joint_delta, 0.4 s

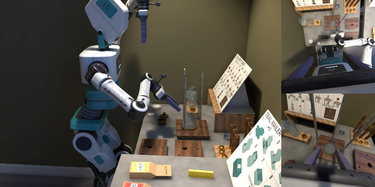R joints 57 33 -71 128 -158 95 73, 496 -90 880, 71 6 -70, 9 -100 0, 64. L joints 156 5 -104 66 -26 110 -115, 302 3 1278, 0 0 -100, 0 -100 0, 128. Torso joints 308. Base. Camera 373 -1700 1555, -6 94 -34, 100 5 -3

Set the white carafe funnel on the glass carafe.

R587436388526549437496500 B500500500
